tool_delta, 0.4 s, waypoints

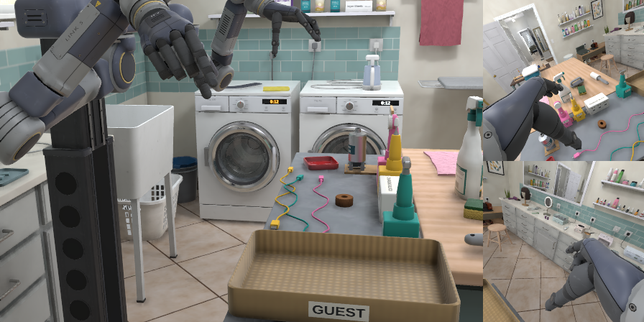R -51 114 818, 48 86 -19, 14 -28 -95, 72, tips 15 -12 123, 15 105 124, 6 44 76, -10 39 70, -21 38 63. L 142 110 1584, 20 89 -42, -91 32 26, 96, tips 15 12 123, 21 -106 124, 4 -106 125, -13 -107 122, -28 -104 102. Base. Camera 517, -1 27 96, 100 2 0

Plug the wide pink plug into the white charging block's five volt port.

R500500500500500500499t500500500i500500500m500500499r501500497l500500498 L500500500500500500483i495500500m501552476r501548486l504534504
